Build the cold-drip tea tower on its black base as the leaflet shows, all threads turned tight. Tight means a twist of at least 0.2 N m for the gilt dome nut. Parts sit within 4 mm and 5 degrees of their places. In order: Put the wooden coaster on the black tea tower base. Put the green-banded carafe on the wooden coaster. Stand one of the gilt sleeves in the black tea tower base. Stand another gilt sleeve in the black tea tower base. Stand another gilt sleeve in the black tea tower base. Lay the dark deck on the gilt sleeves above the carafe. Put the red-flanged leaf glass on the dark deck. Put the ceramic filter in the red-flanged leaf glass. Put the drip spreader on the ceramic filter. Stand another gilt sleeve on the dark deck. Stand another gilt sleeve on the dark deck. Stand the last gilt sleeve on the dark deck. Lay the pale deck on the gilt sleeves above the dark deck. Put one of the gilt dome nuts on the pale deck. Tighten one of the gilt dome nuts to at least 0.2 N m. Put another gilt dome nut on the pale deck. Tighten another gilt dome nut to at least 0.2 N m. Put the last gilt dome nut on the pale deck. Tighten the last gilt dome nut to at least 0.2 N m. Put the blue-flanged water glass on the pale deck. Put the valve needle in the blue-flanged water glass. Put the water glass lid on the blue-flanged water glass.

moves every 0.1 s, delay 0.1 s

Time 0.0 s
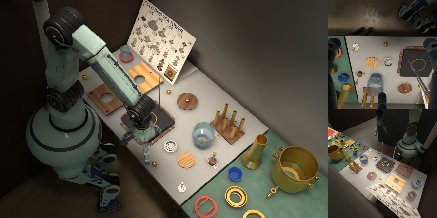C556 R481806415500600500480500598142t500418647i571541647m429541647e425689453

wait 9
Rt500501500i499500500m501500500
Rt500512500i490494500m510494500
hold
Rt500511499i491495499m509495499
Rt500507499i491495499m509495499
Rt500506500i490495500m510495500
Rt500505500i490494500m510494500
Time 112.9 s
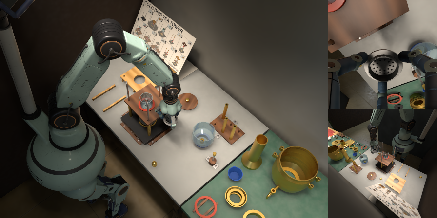C556 R507830466501600499597499477060t500464647i534520646m466520646e451701456

R483446528500484501500
R478447528500484501500
R470450527500483501500
R464456525501482501500
R462469521501483501500
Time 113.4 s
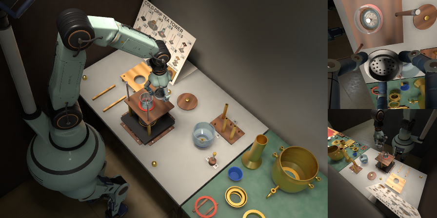C556 R493802481501600500600499508060t500464647i534520646m466520646e427690452

R465486518500485501500
R479516511500491501500
R492540505
R500544501
R501534500
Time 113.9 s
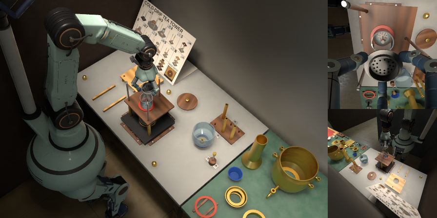C556 R483812485500600499598500522060t500464647i534520646m466520646e427691454

R499518500
hold
R500500500
hold
R500502500m516492496
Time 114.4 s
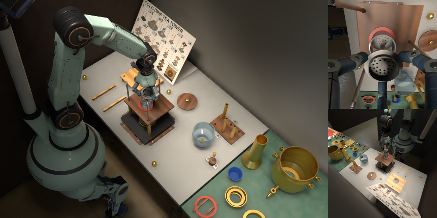C556 R483817486500600500598500522060t500464647i534520646m466520646e430692456

R496508503
R492515506
R493519506
R495520505
R498518502
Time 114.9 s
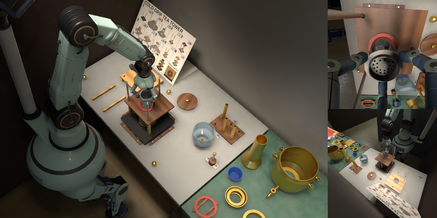C556 R480825488500600500598500522060t500464647i534519646m466521646e434694460

R499513500
R500507500
hold
hold
hold
R500501500t500506498i492495498m508495498
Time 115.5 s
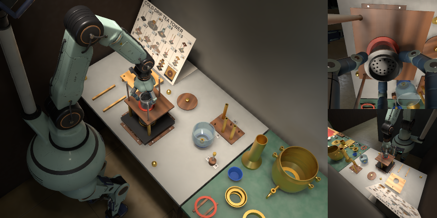C556 R480828488500600500598500522060t500464647i534519646m466521646e437695461

Rt500499500i499500500m501500500
R500501500t500498500i502501500m498501500
Rt500496500i503502500m497502500
R500500500t500489500i508505500m492505500
R500497500t500489500i508505500m492504500
R500487500t500493500i505503500m496502500
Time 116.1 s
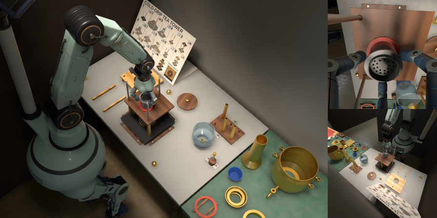C556 R480828488500600500598500522074t500456647i539523647m461524646e436695461

R500475500i501500500
R500461500m501499500
R500451500500500501500
R499447500
R500450500
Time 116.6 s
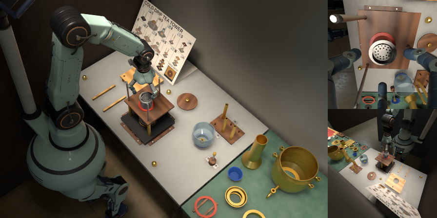C556 R480809488500600500598500522081t500452647i542524647m458524646e422689452

R501460500
R500472500
R500485501
hold
R500500500
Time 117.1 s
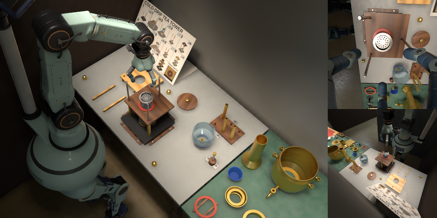C556 R480793488500600500598500522080t500452647i542524647m458524646e416688448

hold
B500499500
B500496500
B499491500
B498484500
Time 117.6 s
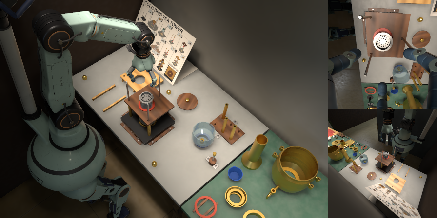C556 R480793487500600500598500522080t500452647i542524647m458524646e417688448

B498478500
B497473500
B497469500
B497467500
B497466500
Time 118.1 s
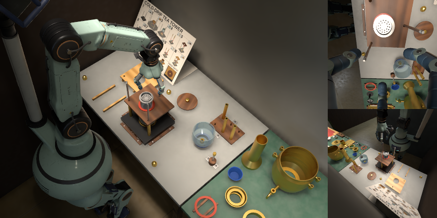C556 R491793475500600500598500522080t500452647i542524647m458524646e427688435

B496466500
B496469500
B497472500
B498476500
B498482500
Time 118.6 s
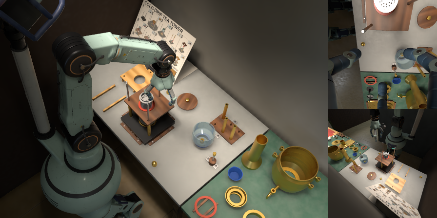C556 R501793462500600500598500522080t500452647i542524647m458524646e437688422

R500500501 B499488500
hold
hold
hold
hold
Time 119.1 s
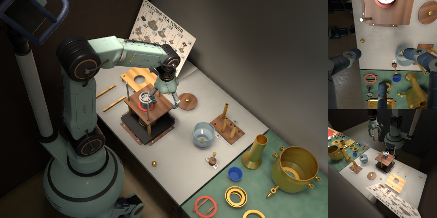C556 R503793460500600500598500522080t500452647i542524647m458524646e439688420

hold
hold
hold
R513509502500505500500t500504500i497498500m503498500
R529519505500510500500t500512500i489494500m510494500
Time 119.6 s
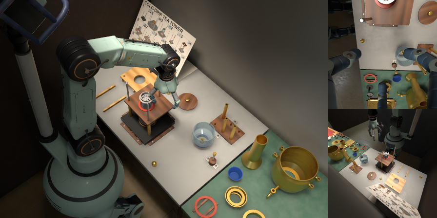C556 R505794460500600500598500519079t500452647i542524647m459524646e442688421

R543529507500515500500t500512500m510494500
R551534508500518500500t500512500i489494500m510494500
R554536508500519499500t500501500i497498500m504498500
R555536508500519499500t500508498i490494497m510494497
R554536509500518499500t500505500i496498500m504498500
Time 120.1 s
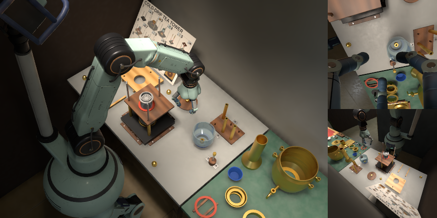C556 R532812464499600500599501486053t500465646i529517646m470517646e469700434

R555537509500518498500t500505500i496498500m504498500
R555537509500518498500t500504499i494497499m506497499
R555537509501517499500t500515494i480489491m520488491
R555536509501517499500t500505499i494497499m505497499
R553535508500516498500t500496502i506503502m495503502
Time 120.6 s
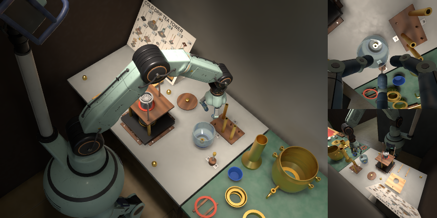C556 R562832469499600500589501455019t500480643i514508642m486508641e495723442

R543529507500513498500
R531521506501510499500
R517511503m497502501
hold
hold
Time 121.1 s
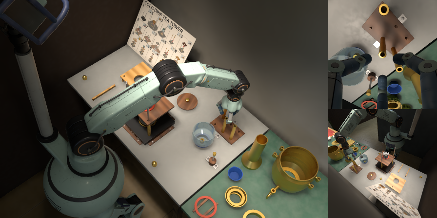C556 R576842471499600500582501442043t500471647i526515646m475515646e505739444

R500499500500500499500
R500500500
R500504501t500506500i496498500m504497500
R500523503t500512500i490495500m510494500
R500543505t500512500i490495500
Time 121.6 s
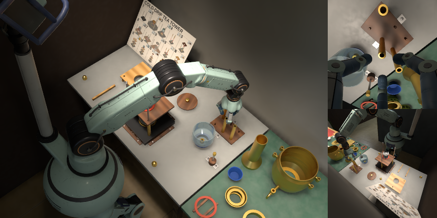C556 R576846472500600500582500442035t500476647i523513646m478513646e506741444

R500551504t500512500i490494500m510494500
R500547501t500505500i492495500m504498500
R500529500t500505500i496497500m504498500
Rt500501500
Rt500508496i492496495m509495495
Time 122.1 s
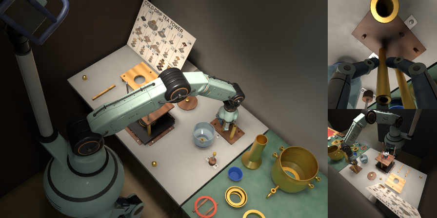C556 R576865473500600500582500442014t500486647i513508647m486508647e510753447

R499500500t500515492i483490489m518490489
Rt500519489i478487484m523486484
hold
Rm521488486
hold
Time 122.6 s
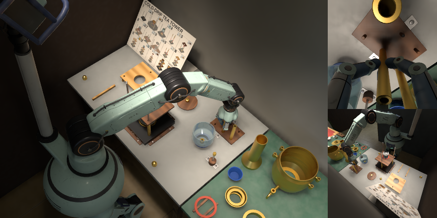C556 R576865473500600500582500442010t500488646i512507646m488506645e510753447

hold
Rm521490486
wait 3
R500486500
R499471500
R496460501
R490457503500499500500
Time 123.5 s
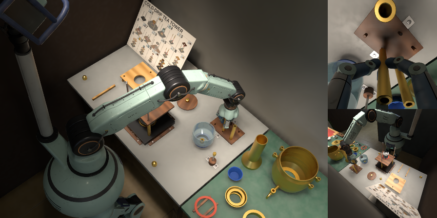C556 R576857473500600500582500442010t500488646i512507646m488506645e507745446

R478457508500497500500
R464461511499496501500
R456462513499495501500
R454462515500494500500
R453461515500493500500i479486485m522491486
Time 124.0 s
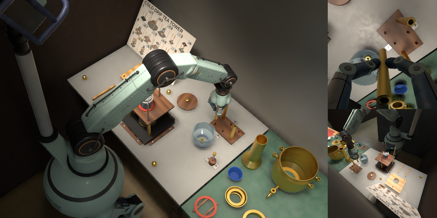C556 R559834478501600500585499448010t500488646i512507646m488506645e492722446

R452461515499493501500
R452462515499493501500
R452463515500493501500
R451462515500492502500
R451462515500491502500i477488485m520490487
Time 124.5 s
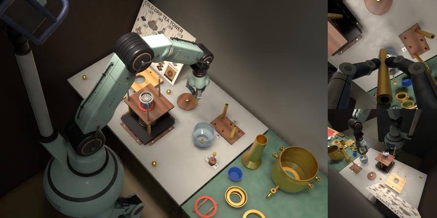C556 R533814486501600500592499460010t500488646i513506646m490507645e470703443

R452463515500491501500
R452463516500491501500
R453464515499491501500
R454465515499492501500
R462473513500493501500
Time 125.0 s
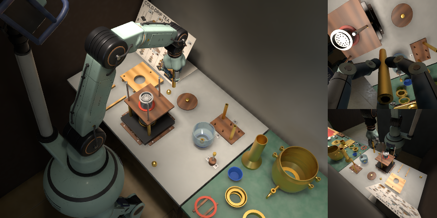C556 R507793495501600500597499476010t500488646i513506646m490507645e452693436

R472483511500494501500
R485492507500496501500t501517490i476489484m519489487
hold
hold
hold
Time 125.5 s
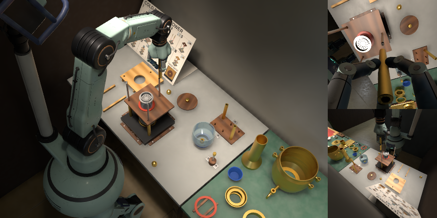C556 R497787498501600500599499483010t500489646i513507646m490507645e448692434

hold
R499501502
R499502504
R499503505
R498503505
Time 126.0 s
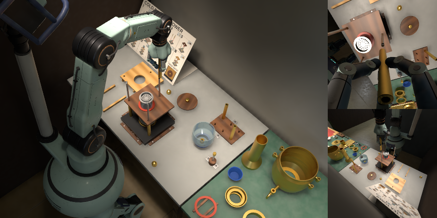C556 R497788499500600500599500483010t500489646i513507646m489507645e449692435

R498503505
R498503504
R499504503t501516491m519489487
R500504501t501516491
R500505500t501516490
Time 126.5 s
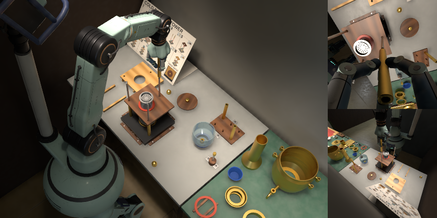C556 R496790502500600500599500483010t500488646i513507646m489507645e450693437

R500505500t501517490
R501505501t501517490
R502504502t501516491i476489484
R501504502t501516491
R500505501t501516491i476488483
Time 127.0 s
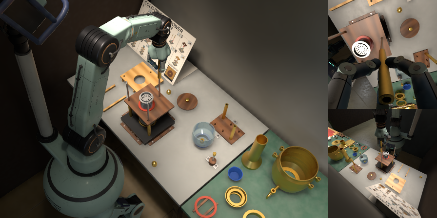C556 R496792502500600500599500483010t500489645i513507646m489507645e451694438

R500505500t502516491
R500503500t502516491
Rt502516491
Rt502516491m520490487
Rt502516491
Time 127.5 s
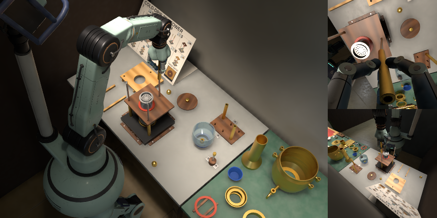C556 R496794502500600500599500483010t500489645i513507646m489507645e451694439

R500501500t502516491
R499510499t502516491
R498521497t502516491
R498536497t502516491
R499549498t502516491
R500553500t502516491i476488484
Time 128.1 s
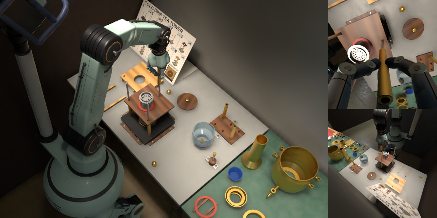C556 R496810501500600500599500483010t500489645i512507646m489507645e455697444

R500549500t502516491
R500538499t502516491
R500525499t502516491
R500512500t502516491
Rt502516491m519490488
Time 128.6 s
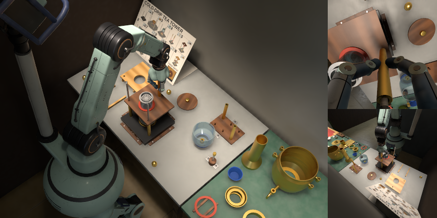C556 R496827501500600500599500483010t500489645i512507646m489507645e460703452

Rt502516491
Rt502516491
Rt502514493i479490487m517492490
Rt501506497i491495495m507496496
Rt500499500i501500500m499500500
Rt500497500i502501500m498501500
Rt500496500i504502500m496502500
Rt500484500i512508500m487508500
Ri513508500m486508500
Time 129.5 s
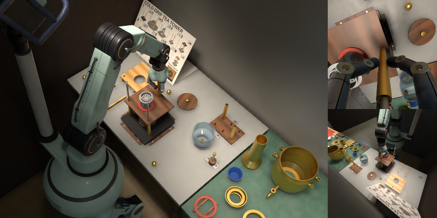C556 R496827501500600500599500483021t500482646i517510646m484509646e460703451

Ri509505501m490506501
Ri503502501
hold
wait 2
R500499500
R500487500
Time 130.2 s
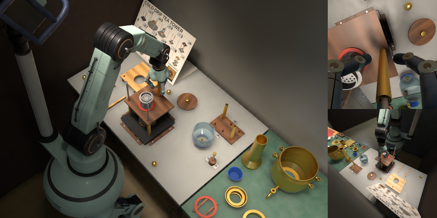C556 R496827501500600500599500483043t500471646i526515647m474515647e460703451

R500471500
R499454500
R500442500
R505442497
R513449494
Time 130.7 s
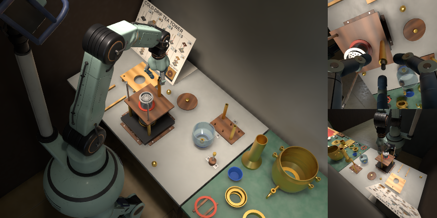C556 R496802501501600500599499483043t500470646i525515647m474515647e453695440

R528471488
R544497481
R553516478
R554527477499498500500
R552532477500497500500
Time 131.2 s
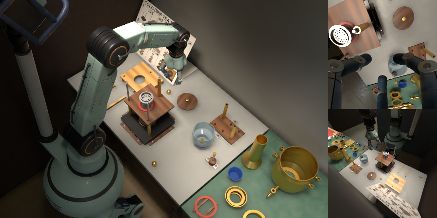C556 R519801491499600500599501484043t500470646i525515647m474515647e461698440

R553534477500497499500
R552533477500496499500
R553534477500496499500
R553534477500496499500
R552533477499495499500
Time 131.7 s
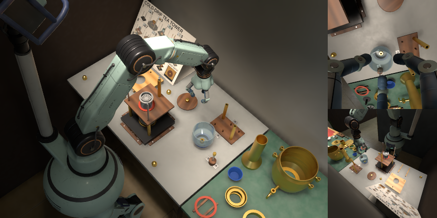C556 R547819479499600500600501491043t500470646i525515647m474515647e482712443

R553533476500494499500
R553533476500494499500
R552533477500494498500
R551532478500494498500
R543527481500495499500
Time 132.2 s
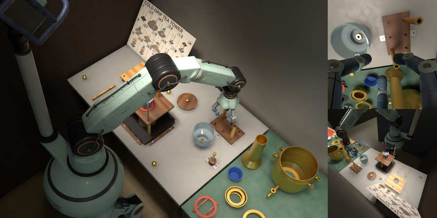C556 R576836466499600500600501502043t500470646i525515647m474515647e503734441

R532521486500496499500
R518512492
R506505497
R501501500
hold
